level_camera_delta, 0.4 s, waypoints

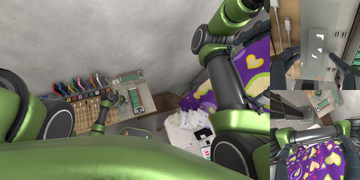R 244 192 140, 0 100 0, 17 0 99, 126, tips 0 -75 146, 12 74 147, -12 74 147. L -117 936 281, -1 100 0, 96 1 28, 74, tips 0 45 146, 12 -46 147, -12 -46 147. Base. Head 10 66. Camera 1814, 0 91 41, 100 0 0

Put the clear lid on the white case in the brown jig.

R500500500 L549474518500500500484t500490499i500508499m500509500 B500500500 E500500
